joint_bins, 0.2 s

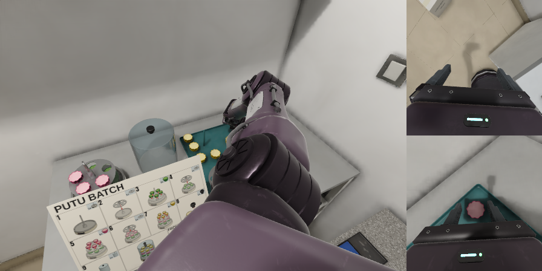R joints 40 80 -104 48 -16 -11 -18, 248 -870 56, 8 -68 -73, -99 -12 0, 60. L joints 22 2 15 76 -54 -93 39, 557 263 84, 10 0 -99, 0 -100 0, 110. Torso joints 855. Base. Head -66 45. Camera 87 -78 749, 28 -65 -70, -92 -40 0

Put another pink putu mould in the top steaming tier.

120 117 127 114 132 132 134 140 128 128 128 128 128 128 128 255 128 128 128 128 128 128
